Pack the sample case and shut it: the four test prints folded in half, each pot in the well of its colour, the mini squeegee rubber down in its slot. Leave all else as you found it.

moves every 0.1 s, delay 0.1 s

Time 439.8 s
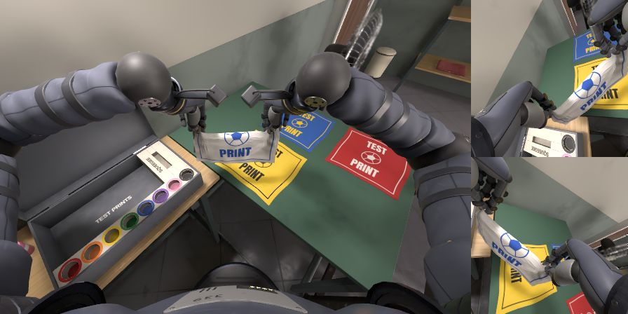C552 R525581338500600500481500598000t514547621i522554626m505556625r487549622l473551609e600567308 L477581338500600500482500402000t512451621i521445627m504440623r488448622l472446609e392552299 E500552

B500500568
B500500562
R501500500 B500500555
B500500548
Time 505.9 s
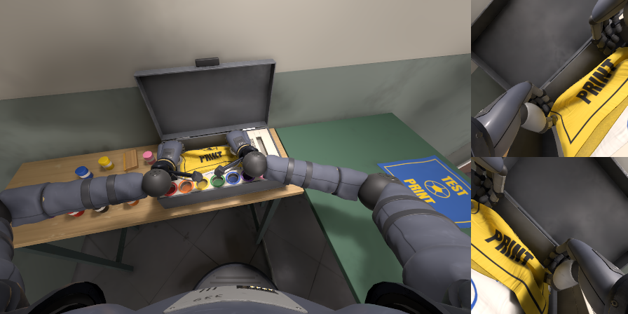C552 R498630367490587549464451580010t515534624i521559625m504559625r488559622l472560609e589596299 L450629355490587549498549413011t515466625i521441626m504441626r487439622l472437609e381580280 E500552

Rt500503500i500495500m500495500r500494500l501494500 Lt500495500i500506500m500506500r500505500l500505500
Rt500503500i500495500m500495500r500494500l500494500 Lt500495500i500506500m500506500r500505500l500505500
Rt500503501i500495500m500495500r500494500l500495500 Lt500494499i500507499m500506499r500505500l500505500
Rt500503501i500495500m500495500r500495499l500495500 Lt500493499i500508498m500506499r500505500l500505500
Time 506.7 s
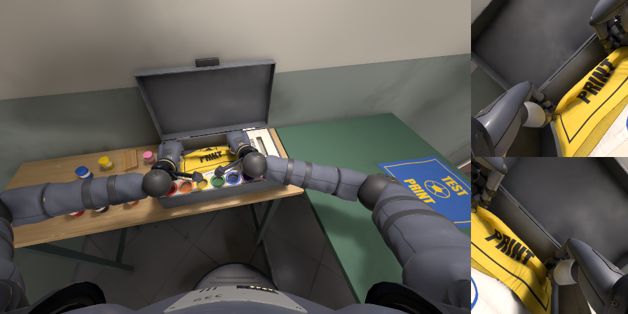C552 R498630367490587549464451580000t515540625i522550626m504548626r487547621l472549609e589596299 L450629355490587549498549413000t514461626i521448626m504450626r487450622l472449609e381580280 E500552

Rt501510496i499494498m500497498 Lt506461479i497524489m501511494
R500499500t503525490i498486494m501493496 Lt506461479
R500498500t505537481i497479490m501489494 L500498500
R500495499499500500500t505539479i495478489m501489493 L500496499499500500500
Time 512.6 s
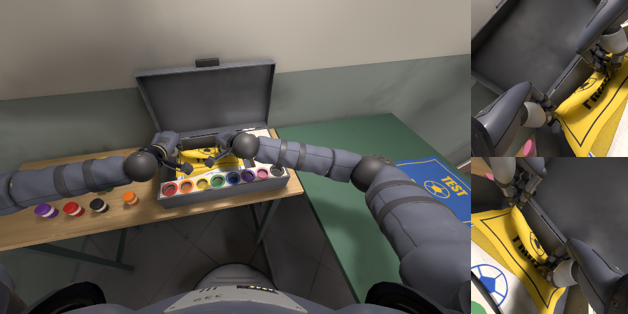C552 R490629359496598521448480583000t515537625i522552626m504550626r487548622l472549610e583587307 L450620353492591540483538409000t516459625i523448626m508451625r487453622l472451609e377571278 E500552

Rt500506500
Rt500507499
Rt501515495i499492497m501495497
Rt503529487i498484493m501491495
Rt505540479i497477489m501488493
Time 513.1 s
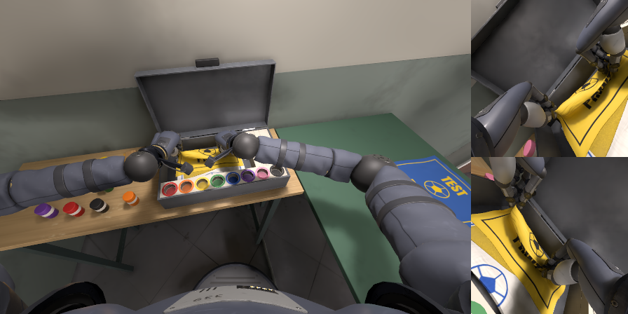C552 R490629359496598521448480583000t515537626i521550626m504548626r487547622l472549609e583587307 L450620353492591540483538409000t516459625i523448626m508451625r487453622l472451609e377571278 E500552

hold
Ri495480490
Rm499488493
hold
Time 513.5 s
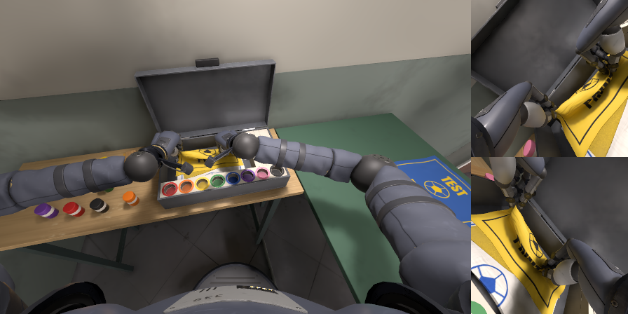C552 R490629358496598521448480583000t515539625i522549625m507549626r487547622l472549609e583587307 L450620353492591540483538409000t516459625i523448626m508451625r487453622l472451609e377571278 E500552

hold
Ri496478489
R500499499
R500498499
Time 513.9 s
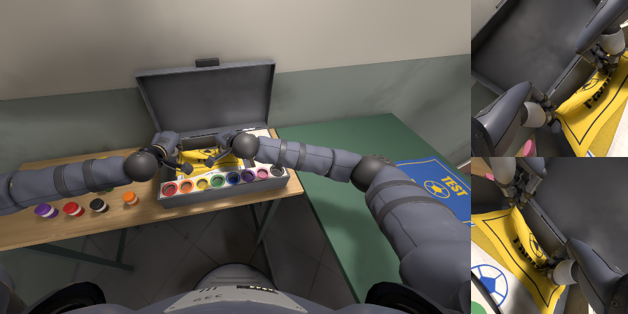C552 R490629358496598521448480583000t515539625i522550626m504549626r487547622l472549609e583587307 L450620353492591540483538409000t516459625i523448626m508451625r487453622l472451609e377571278 E500552

R501495500e501494503 L500499499499500500500
R501493500 L500498498
R501490500 L501497498499500500500
R501488499 L501497498498500499500
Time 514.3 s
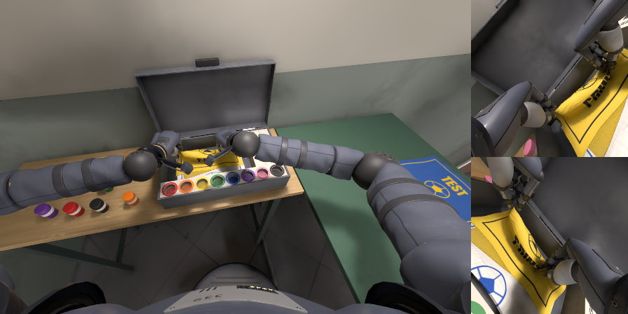C552 R490626358496598521448480583000t515539625i522550626m504549626r487547622l472549609e584585308 L450619353492592539483537409000t516459625i523448626m508451625r487453622l472451609e376570278 E500552

R501487499 L500497498498500499500
R501487499 L500497498498500500500
R501487499 L501496498498500500500
R501487499 L501496497498500500500
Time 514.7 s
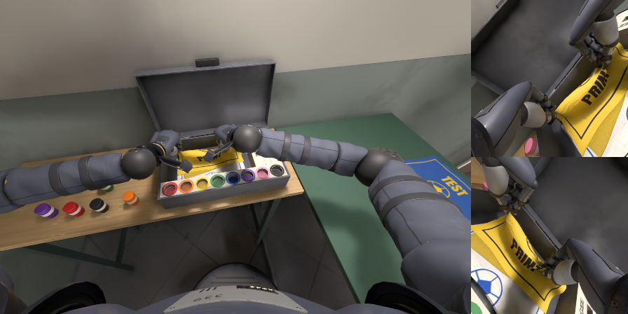C552 R491621358496598521448480583000t515539625i522550626m504549626r487547622l472549609e585583309 L451618352493593536484534408000t516459625i523448626m508451625r487453622l472451609e376569279 E500552

R501488498 L501495496498500500500
R501487498499500500500 L501494496498500499500
R501486497 L501493496497500499500
R501486497499500499500 L501491496497500499500
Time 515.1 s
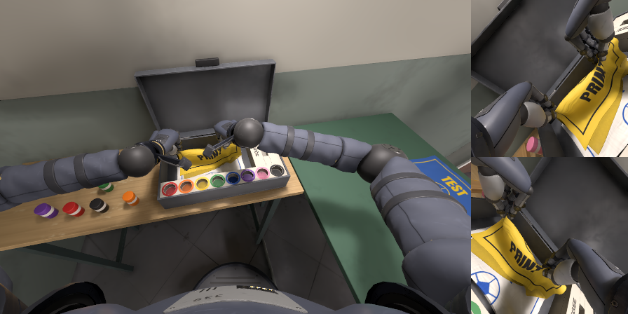C552 R491615357496598520449481584000t515539625i522550626m504549626r487547622l472549609e585580310 L451615350493594533484531406000t516459625i523448626m508451626r487453622l472451609e376568279 E500552

R501486496499500499500 L501490495496500499500
R501485495498500500500 L501489495496500500500
R502484495e502489503 L501488495496501500500
R502484495498500499500e502488504 L502488494496501499500
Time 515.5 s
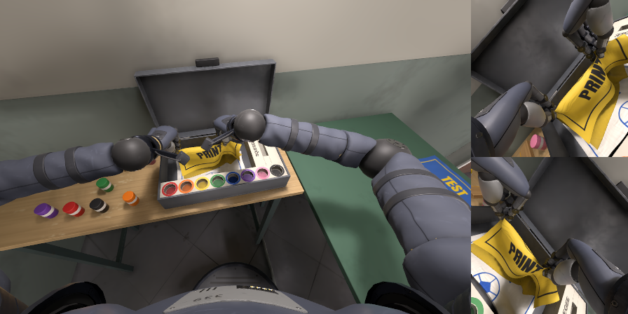C552 R492609355496598518448483584000t515539625i522550626m504549626r487547622l472549609e585577311 L451611348494596527484526405000t516459625i523448626m508451626r487453622l472451609e375565279 E500552

R502483494e501489504 L502487493496500499500e499490501
R501482494498500500500e500490503 L501486493496500499500e499489501
R501480494498500500500 L501484493496500499500
R502480492 L502484492495500499500
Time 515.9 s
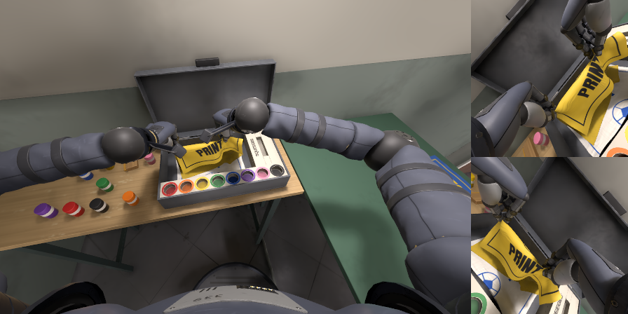C552 R492601352497599515448485584000t515539625i522550626m504549626r487547622l472549609e586572312 L452605345496598522484521403000t516459625i523448626m508451626r487453622l472451609e375561279 E500552

R502480491498500499500 L502483491495500499500
R503479491497500499500 L502482490495500499500
R502479489497500499500 L503482489495500499500
R502479488497500500500 L503482488496500499500
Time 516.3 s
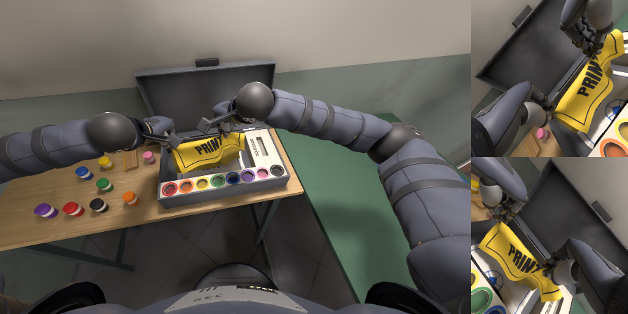C552 R493593349498599512448488585000t515539625i522550626m504549626r487547622l472549609e585568313 L453598341497599515485515402000t516459625i523448626m508451626r487453622l472451609e374558279 E500552

R503480487497500500500 L503482488496500499500
R503480487497500499500 L503482487496500500500
R503482488497500499500 L503483488496500500500
R502484490 L502485490496500499500
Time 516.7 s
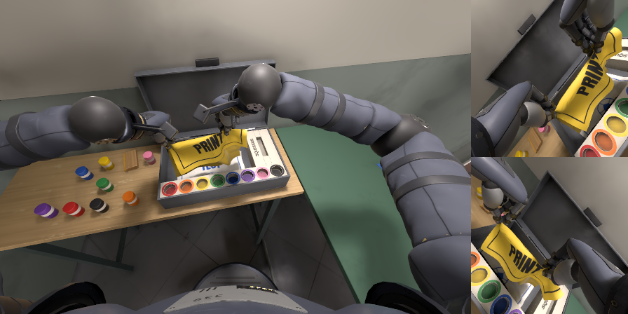C552 R494585343499600508448492585000t515539625i522550626m504549626r487547622l472549609e585564314 L454590335498600510485509402000t516459625i523448626m508451626r487453622l472451609e374555280 E500552

R502488492498500500500 L502488492497500499500
R501491494498500499500 L501491494498500500500
R501494497e501492501 L501495496
R500497499499500500500 L500498499499500500500
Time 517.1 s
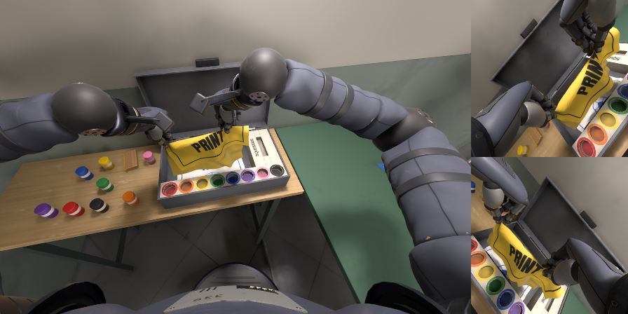C552 R495580340499600505448495585000t515539625i522550626m504549626r487547622l472549609e585560315 L455586332499600506485505401000t516459625i523448626m508451626r487453622l472451609e375552281 E500552

hold
hold
hold
hold
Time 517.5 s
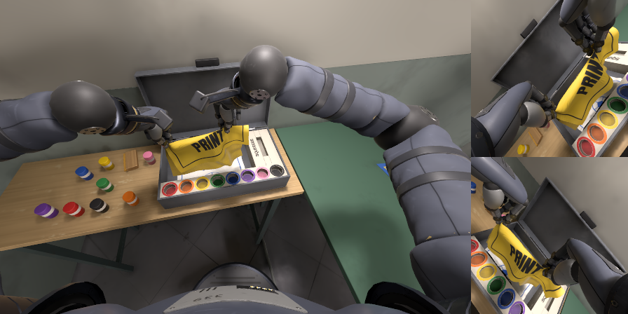C552 R495579340499600505448495585000t515539625i522550626m504549626r487547622l472549609e585559315 L455586332499600505485505401000t516459625i523448626m508451626r487453622l472451609e375552281 E500552

hold
hold
hold
hold
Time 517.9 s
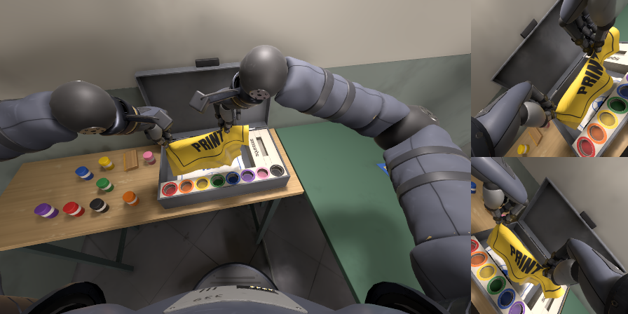C552 R495579340499600505448495585000t515539625i522550626m504549626r487547622l472549609e585559315 L455586332499600505485505401000t516459625i523448626m508451626r487453622l472451609e375552281 E500552

hold
hold
hold
hold
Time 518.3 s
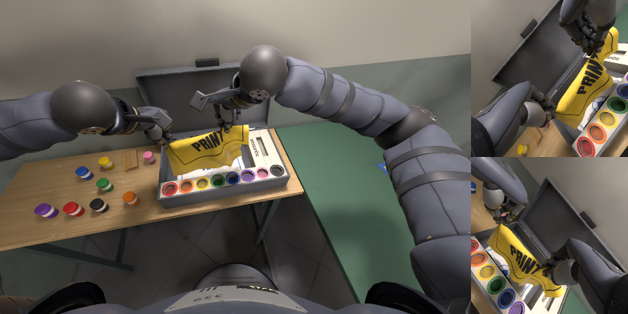C552 R495579340499600505448495585000t515540625i522550626m504549626r487547622l472549609e585559315 L455586332499600505485505401000t516459625i523448626m508451626r487453622l472451609e375552281 E500552

hold
hold
hold
hold
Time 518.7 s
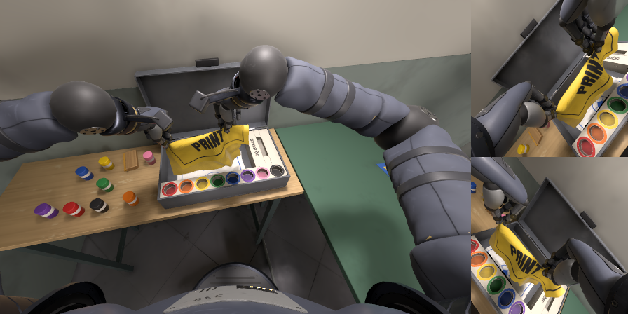C552 R495579340499600505448495585000t515540625i522550626m504549626r487547622l472549609e585559315 L455586332499600505485505401000t516459625i523448626m508451626r487453622l472451609e375552281 E500552

hold
hold
hold
hold
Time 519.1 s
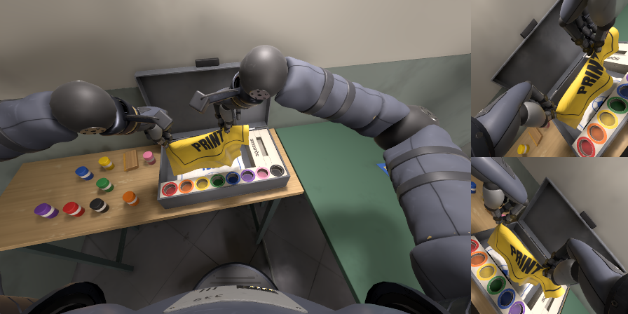C552 R495579340499600505448495585000t515540625i522550626m504549626r487547622l472549609e585559315 L455586332499600505485505401000t516459625i523448626m508451626r487453622l472451609e375552281 E500552

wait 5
R502501498500501500500 L501500498500499500500
R504502496499502500500 L501501497499498500500
R505503494498503500500 L502502495499497499500
R506504493498504500500 L502504494498496499500
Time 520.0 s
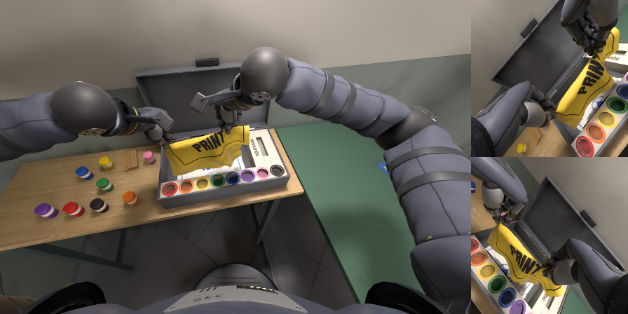C552 R496580339499600504449496586000t515540625i522550626m504549626r487547622l472549609e585559315 L455586331499600504486504401000t516459625i523448626m508451626r487453622l472451609e375552281 E500552

R508506491498505499500 L502506493497495500500
R509509491497506499500 L503507492497494500500
R507512493 L502510494498496500500
R504515496499502500500 L501513496499498500500e500501500
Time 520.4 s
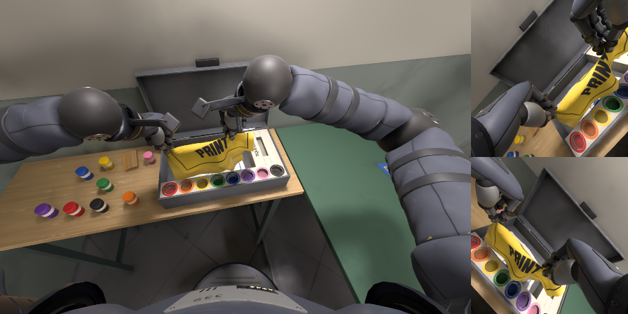C552 R499583335500600500456500590000t515540625i522551626m504549626r487547622l472549609e587562314 L456589328500600501495501400000t516459625i523448626m508451626r487453622l472451609e377553283 E500552

R502516499 L500514499
R500516502 L498514502
R499513508501500500500 L498513507501500500500
R498510513502500500500 L497511511502500500500
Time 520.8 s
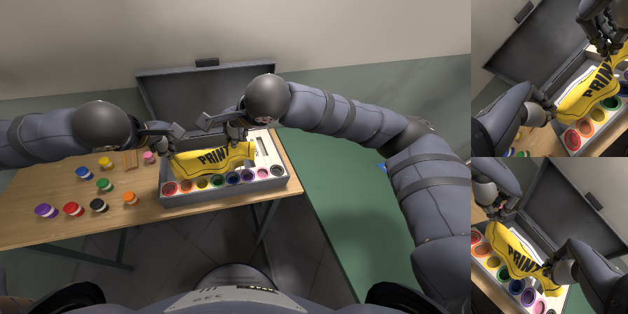C552 R499590335500600500457500590000t515540625i522551626m504549626r487547622l472549609e588565313 L456595328500600500496500400000t516458625i523447626m508451626r487453622l472451609e377555283 E500552

R498508515502500500500 L496508513503500501500
R497506516502500500500 L496507514
R497505517503500501500 L496506515503500501500
R497506517503500501500 L496507515
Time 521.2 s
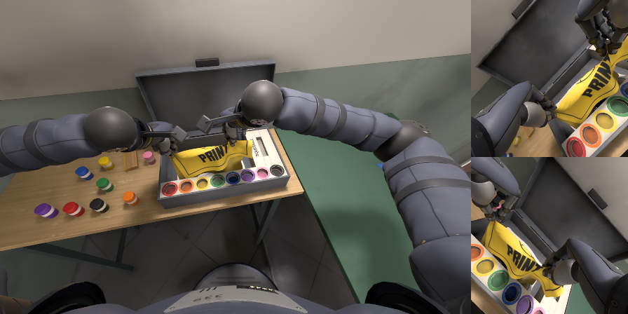C552 R498593340500600503457498590000t515540625i522551626m504549626r487547622l472549609e587567313 L455598333499600503496503400000t516458625i523447626m508451626r487453622l472451609e377556283 E500552

R497506517503500501500 L496508514503501501500
R497507517503500500500 L497508514504501501500
R497508516504499501500 L496509513504500501500
R497509515505499501500 L496510512504500501500
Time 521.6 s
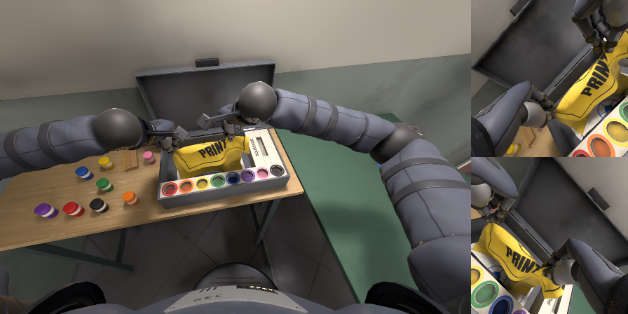C552 R496596348499600507458493590000t515540625i522551626m504549626r487547622l472549609e586569313 L454601340498600508495508400000t516458625i523447626m508451626r487453622l472451609e377559283 E500552

R498510515505500501500 L497511512505500501500
R498510515505500501500 L497512512505500501500
R498511515505500501500 L497512511505500501500
R498511514505500501500e500504499 L497512511505500501500
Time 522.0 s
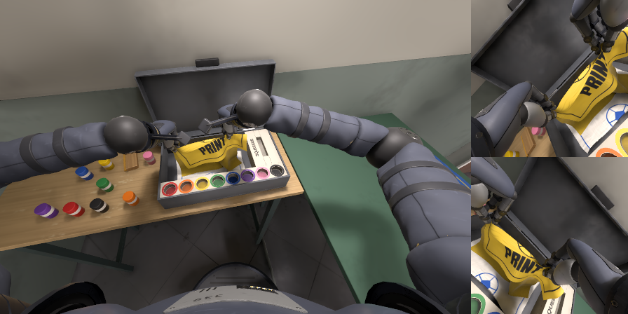C552 R495600354497599513457487590000t515540625i522551626m504549626r487547622l472549609e586571312 L453605344497599514495513401000t516459625i523447626m508451626r487453622l472451609e377561283 E500552

R498511514505500501500 L497512511505500501500
R498512514505500501500 L497513511505500501500
R498513513505500501500 L497513510505500501500
R498514512505500501500 L497513509505500501500
